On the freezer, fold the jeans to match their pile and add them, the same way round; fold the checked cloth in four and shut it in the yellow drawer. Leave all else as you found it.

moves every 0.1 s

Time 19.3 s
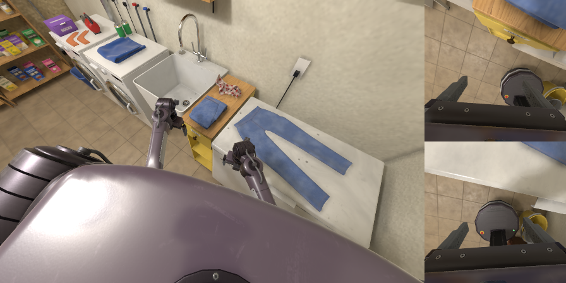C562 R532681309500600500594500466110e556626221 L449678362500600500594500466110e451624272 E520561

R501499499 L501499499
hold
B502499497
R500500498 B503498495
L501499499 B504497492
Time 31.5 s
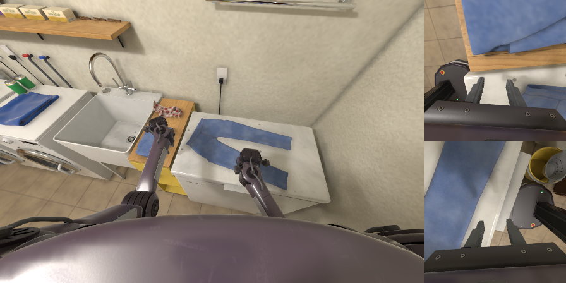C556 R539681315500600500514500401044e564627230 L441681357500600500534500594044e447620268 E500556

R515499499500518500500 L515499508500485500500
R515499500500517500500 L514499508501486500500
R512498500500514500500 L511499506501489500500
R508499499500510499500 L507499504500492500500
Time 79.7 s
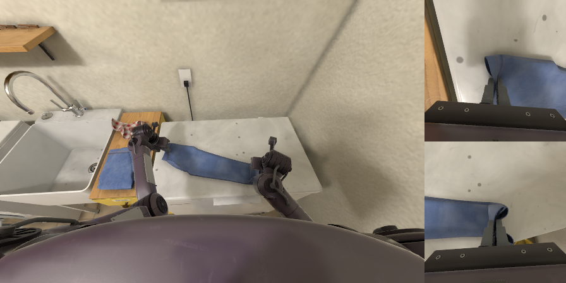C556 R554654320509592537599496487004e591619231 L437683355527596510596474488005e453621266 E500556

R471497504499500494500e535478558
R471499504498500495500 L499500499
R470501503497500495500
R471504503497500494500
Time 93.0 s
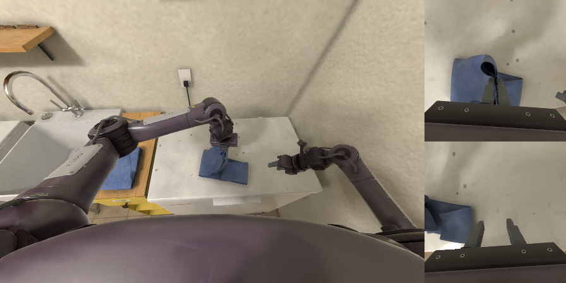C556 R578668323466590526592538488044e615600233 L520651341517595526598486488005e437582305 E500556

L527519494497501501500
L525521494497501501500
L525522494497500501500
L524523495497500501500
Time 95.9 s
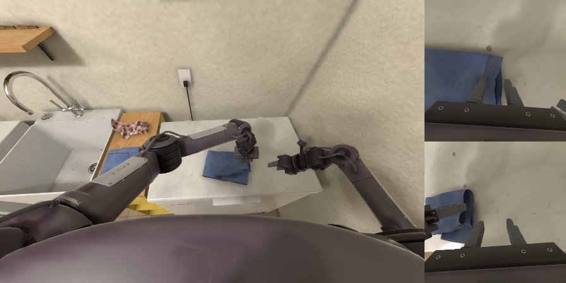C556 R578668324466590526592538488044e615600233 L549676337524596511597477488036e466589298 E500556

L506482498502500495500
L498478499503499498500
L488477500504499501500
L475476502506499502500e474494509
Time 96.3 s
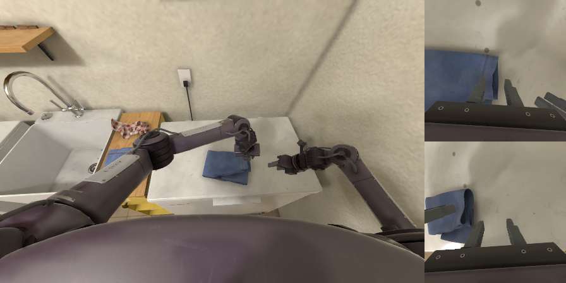C556 R578668324466590526592538488044e615600233 L546666337526595517596476488036e460589301 E500556

L462477504507499502500e464495509
L454483504506499503500e460496506
L452489504504499503500e461497503
L452493504503499502500e460497500
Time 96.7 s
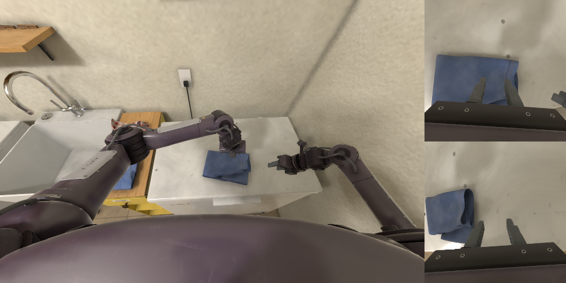C556 R578668324466590526592538488044e615600233 L527660340522594525597481487036e442587303 E500556

L453494504503499502500e460497497
L452494503503500502500e460496494
L452495502503500502500e460495492
L451496502503499502500e460494490
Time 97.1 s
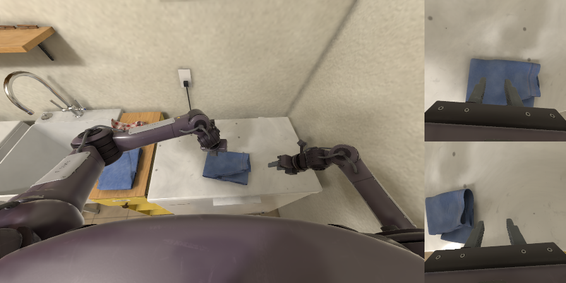C556 R578668324466590526592538488044e615600233 L506657341519594530598484487036e423585301 E500556

L451496501503499501500e461493487
L452496501503500502500
L452497500503500502500
L452497498502500502500
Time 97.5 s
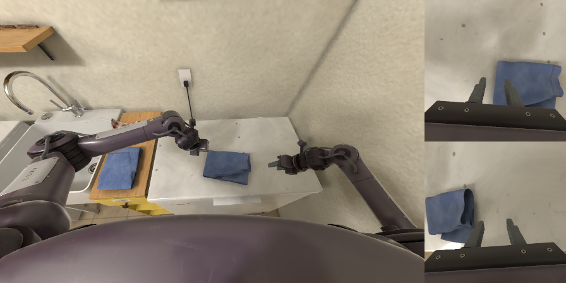C556 R578668324466590526592538488044e615600233 L485656342516593534598487487036e406582293 E500556

L451496498502500502500
L451496498503499502500e467487476
L451497497503499502500e468485474
L452497496502500502500e469485472
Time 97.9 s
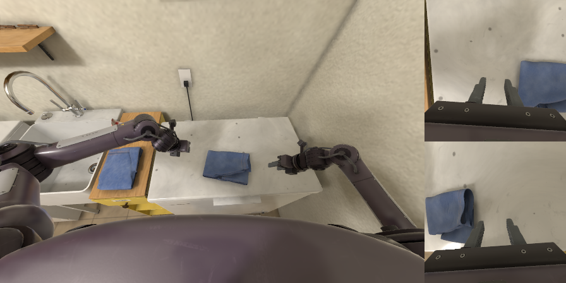C556 R578668324466590526592538488044e615600233 L464655341513592538599491487036e391577282 E500556

L452498496502500502500e472486470
L452498495503500502500e476485469
L454498495503500502500
L463499495
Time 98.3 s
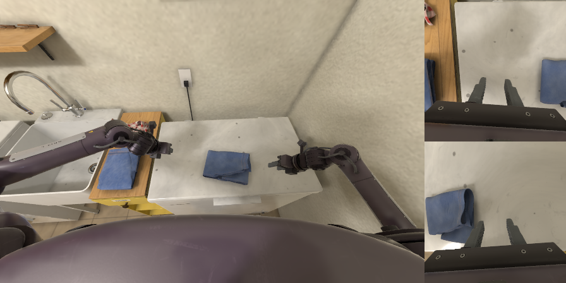C556 R578668324466590526592538488044e616600233 L444654339511591541599494487036e379570268 E500556

L474499496501500501500
R500499499 L488499498
hold
hold
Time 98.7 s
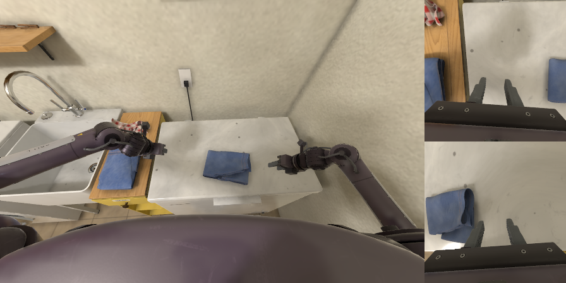C556 R578668324466590526592538488044e616600233 L439654339510590541599495487036e377567263 E500556

hold
hold
hold
R493499501499500499536
R485500504498499499500
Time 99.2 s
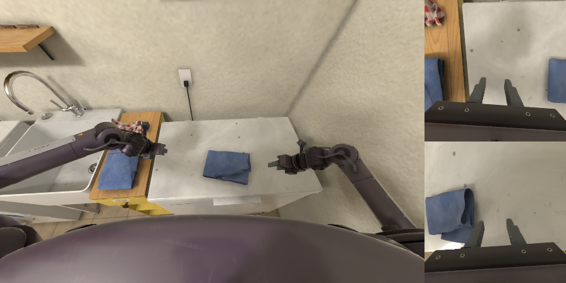C556 R577668324467591525592537488044e615600234 L439654339510590541599495487036e377567264 E500556

R478500506498498498500e499501521
R474500507497498498500e500500525 L499500500
R472500507497498498500e498500528
R471501506497498498500e494503528
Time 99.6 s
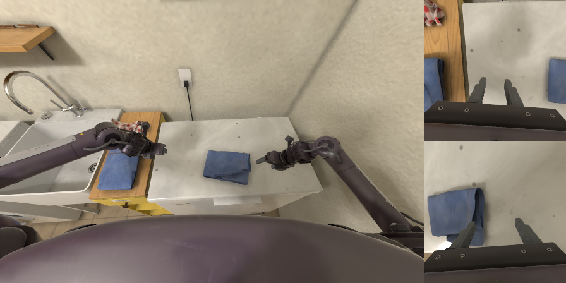C556 R566668327469593520593534489080e615601244 L439654339510591541599495487036e377567263 E500556

R471502505497498498500e492502530
R471504504496498498500e492500532 L500499498
R472506504495499499500e489502530
R473509503495500500500e487504525
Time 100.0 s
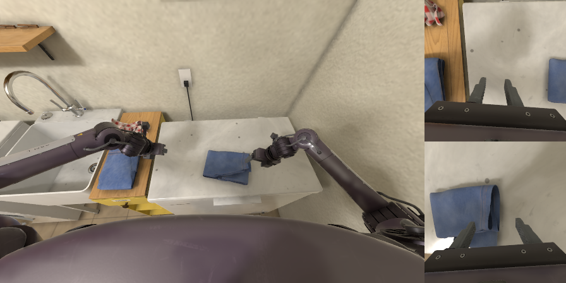C556 R554670330471595514595531489080e611601256 L439654339510590541599495487036e377567263 E500556

R480510500496500501500e490503518
R488508498497500501500e494501512
R495505498
hold
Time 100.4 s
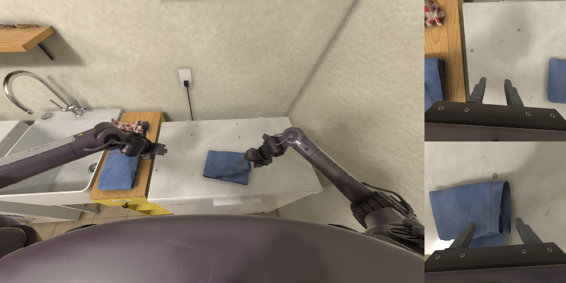C556 R547674330470595509594531488080e609602261 L439654338510591541599495487036e377567263 E500556

hold
hold
hold
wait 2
R502500499
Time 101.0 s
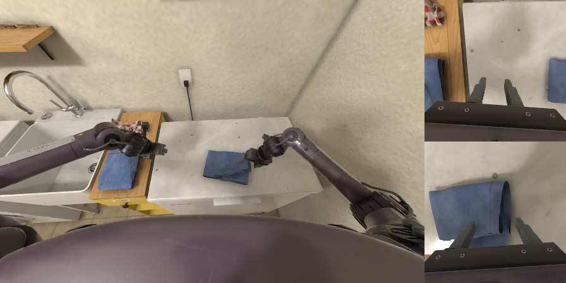C556 R547674330470595509594531488080e608602261 L439654339510590541599495487036e377567263 E500556

hold
hold
hold
R498506499500500498500
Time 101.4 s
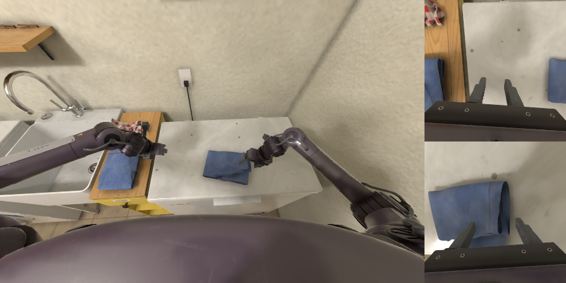C556 R548674330470595509594531488080e609602261 L439654339510590541599495487036e377567263 E500556

R495512500500500497500
R497515500499500495500
R500515500499500494500
R501512499500500496500
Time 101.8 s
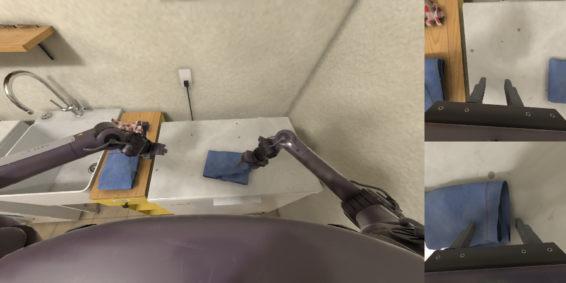C556 R547681330477597508596524487080e605604264 L439654338510591541599495487036e377567263 E500556

R501509498
R501506499
R501503499
R501501499
hold
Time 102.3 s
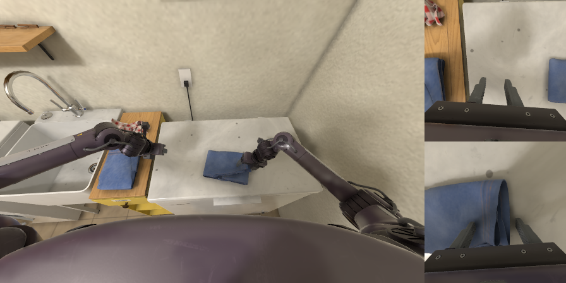C556 R547684330478597508596523488080e604605264 L439654339510590541599495487036e377567263 E500556

hold
hold
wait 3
R497500499501500504493
R494500500501500506500
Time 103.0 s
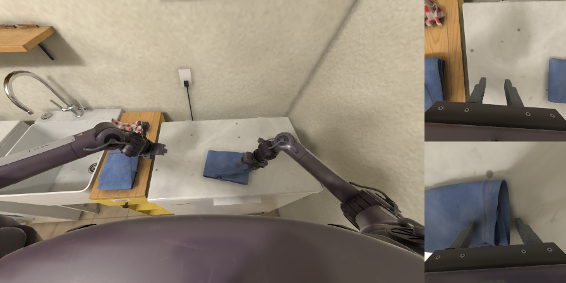C556 R547683331475597509596526488081e605605263 L439654339510590541599495487036e377567263 E500556

R493501500501500505500
hold
R496502500500500503493
R498501499500500502493
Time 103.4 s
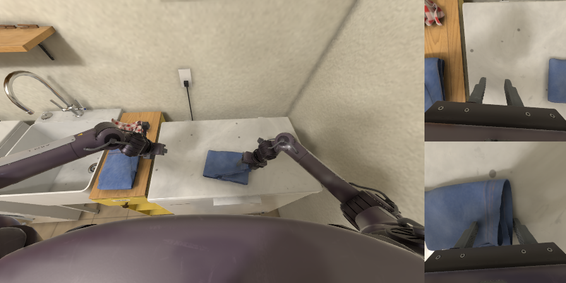C556 R545683331473596509595528488066e605605263 L439654339510590541599495487036e377567263 E500556

R499501499
hold
R499501499500500501497
R499501499500500501490
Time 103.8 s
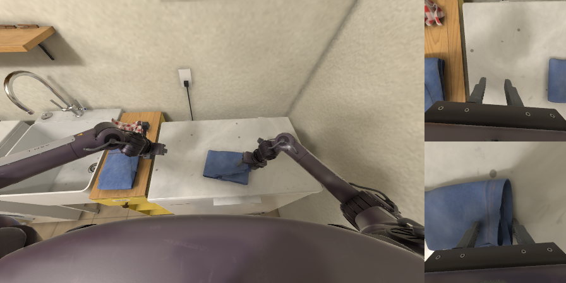C556 R545684331472596509595529487057e604605263 L439654339510590541599495487036e377567263 E500556

hold
R500499499501500500509
hold
hold
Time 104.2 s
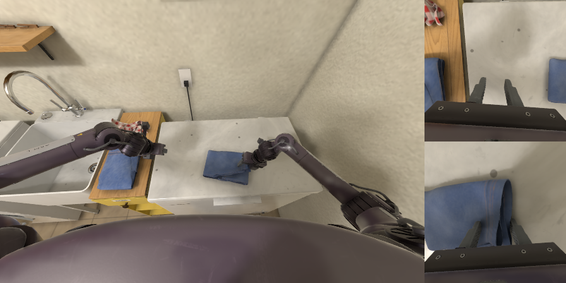C556 R545684331472596509595529488056e605605262 L439654339510590541599495487036e377567263 E500556

hold
R501500499
hold
hold
hold
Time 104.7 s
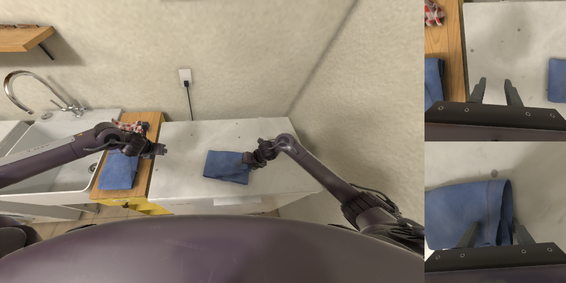C556 R545683331472595510595529488065e605605262 L439654339510590541599495487036e377567263 E500556

R498500499500500506493
R495500499501500510500
R495501499501500508500
R495502499501500504504
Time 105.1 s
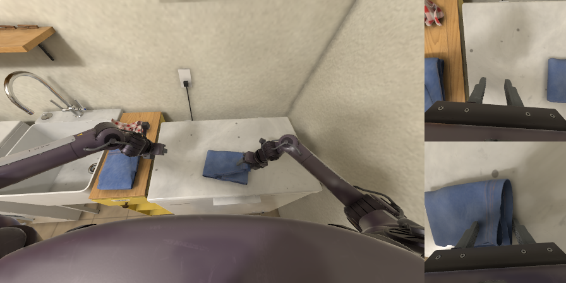C556 R544683331464593510592537488062e605605261 L439654339510590541599495487036e376567264 E500556

R495503499500500503500
R496502500500500502495
hold
hold
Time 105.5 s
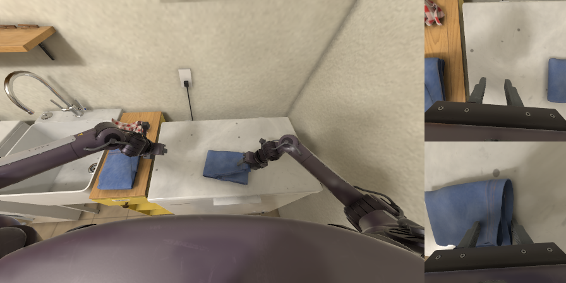C556 R544683331463592510592538488055e606605261 L439654339510590541599495487036e377568264 E500556

hold
R498501500501500501500
hold
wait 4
R495501500501500508493
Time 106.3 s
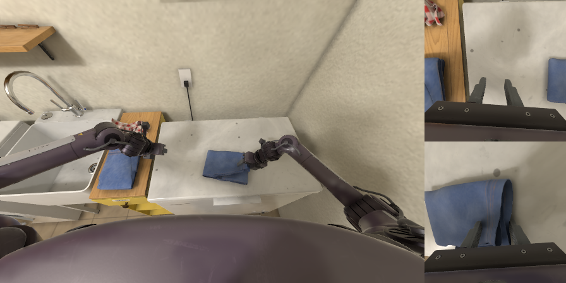C556 R544683331463592510592538488053e606605261 L439654339510590541599495487036e377567264 E500556

R492500500502500513500
R492501500502500511500
R492503500501500506504
hold
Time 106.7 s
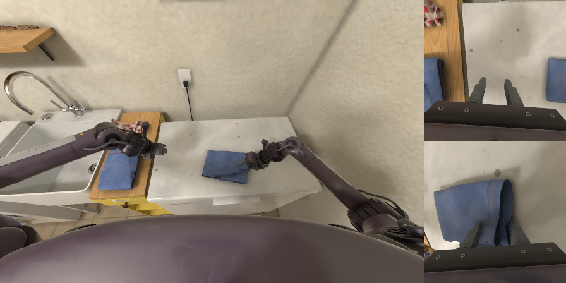C556 R543682332453588511587548488053e606605259 L439654339510590541599495487036e376568264 E500556

hold
R491503500501500503504
R495503500501500502504
hold
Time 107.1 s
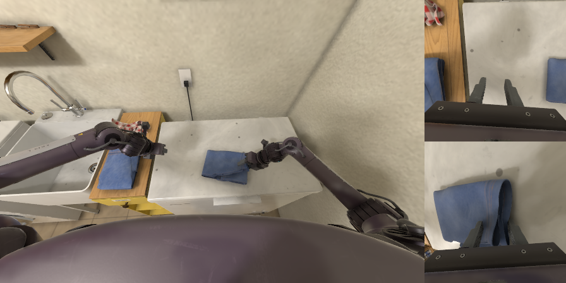C556 R543682331453588511587548488048e607605258 L439654339510590541599495487036e377568264 E500556

hold
hold
hold
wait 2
R496498500501500501532
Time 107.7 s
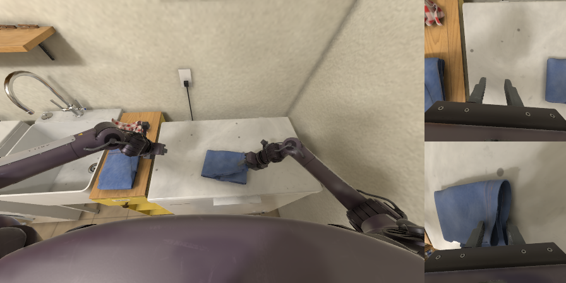C556 R542683331452587511586549488042e606605258 L439654339510590541599495487036e377567264 E500556

R494494500
R493494500500500497500
R493497499499500492500
R494500500499500489500
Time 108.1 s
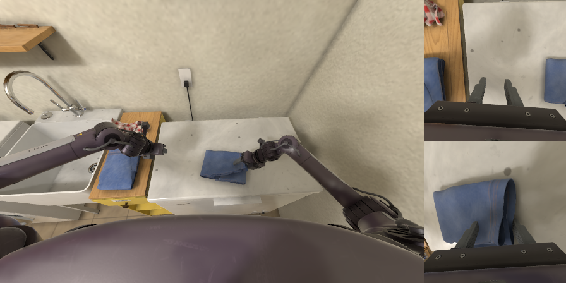C556 R539681331459590511590542488073e605606259 L439654339510590541599495487036e377567263 E500556

R497504499499500488500
R499505500499500487500
R500505499498500487500
R500504499498500489500
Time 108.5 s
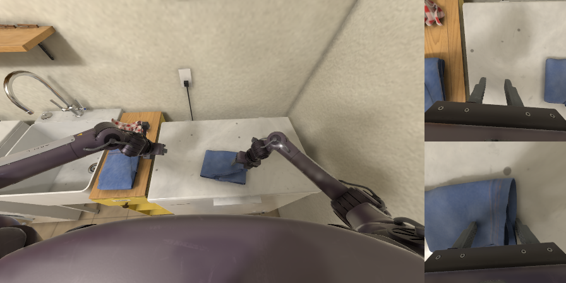C556 R539684331477597508596524487074e600607265 L439654339510590541599495487036e377567263 E500556

R499503499499500491500
R500502500500500494500
R501501499500500496500
hold
